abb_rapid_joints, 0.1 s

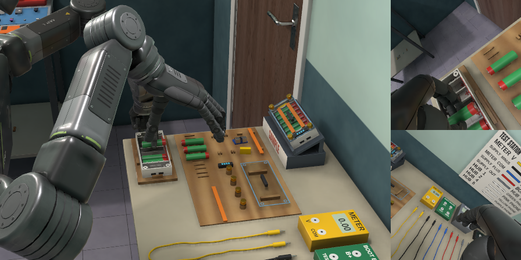R joints 126 56 -76 114 -91 99 -123, 434 -229 358, 0 0 -100, 100 0 0, 96, tips 15 -12 123, 21 106 124, 4 106 125, -13 107 122, -28 104 102. L joints 107 44 -110 115 83 -96 160, 429 225 56, 2 -25 -97, -1 -97 25, 13, tips 15 -34 124, 24 -62 125, 7 -62 124, -10 -43 56, -22 -42 51. Torso joints 218. Base. Camera 300 -1028 856, 16 84 -52, 98 -19 0
T_ROB_R: MoveAbsJ [125.9,56.3,-76.1,114.2,-90.8,98.5,-122.6], vmax, fine, tool0;
T_ROB_R: g_MoveTo 96.0;
T_ROB_R: Set_thumb [15.0,-12.0,123.1];
T_ROB_R: Set_index [21.1,105.6,124.2];
T_ROB_R: Set_middle [4.0,106.2,125.3];
T_ROB_R: Set_ring [-12.5,106.7,121.6];
T_ROB_R: Set_little [-28.1,104.4,102.2];
T_ROB_L: MoveAbsJ [107.0,44.3,-110.1,115.2,82.6,-96.3,160.0], vmax, fine, tool0;
T_ROB_L: g_MoveTo 13.4;
T_ROB_L: Set_thumb [15.4,-33.6,123.6];
T_ROB_L: Set_index [23.7,-62.0,125.0];
T_ROB_L: Set_middle [6.7,-62.0,124.5];
T_ROB_L: Set_ring [-10.5,-43.0,55.9];
T_ROB_L: Set_little [-21.8,-41.8,51.1];
Set_torso [218.1];
Set_base [0.0,0.0,0.0];

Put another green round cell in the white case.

T_ROB_L: MoveAbsJ [106.4,44.2,-110.0,115.5,82.8,-95.9,160.6], vmax, fine, tool0;
T_ROB_L: g_MoveTo 0.0;
T_ROB_L: Set_thumb [16.5,-47.9,118.5];
T_ROB_L: Set_index [22.9,-56.1,123.1];
T_ROB_L: Set_middle [5.8,-54.2,121.5];
T_ROB_L: Set_ring [-10.6,-42.7,55.9];
T_ROB_L: Set_little [-21.1,-40.9,51.8];
